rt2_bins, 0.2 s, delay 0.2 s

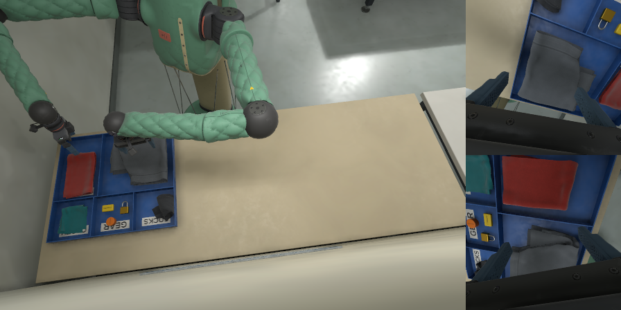R 742 -266 247, 15 2 -99, -67 -73 -11, 110. L 671 49 280, 1 0 -100, 55 -84 0, 110. Base. Camera 917 597 1237, -34 -15 -93, -35 94 -2

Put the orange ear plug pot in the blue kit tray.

0 128 128 128 128 128 128 0 124 129 128 128 127 124 0 128 128 128
